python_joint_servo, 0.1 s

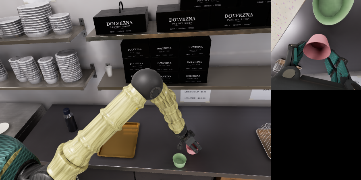R joints 147 42 -34 105 60 12 -59, 563 -832 110, 28 -41 -87, 83 56 0, 73. Torso joints 750. Camera -302 -681 1110, 82 17 -55, 14 -99 -9
arm.servo_j([2.561, 0.728, -0.590, 1.827, 1.039, 0.215, -1.035])
arm.gripper.move(0.073)
torso.move(0.750)

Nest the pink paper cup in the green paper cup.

arm.servo_j([2.675, 0.763, -0.588, 1.970, 0.926, 0.351, -0.965])
arm.gripper.move(0.070)
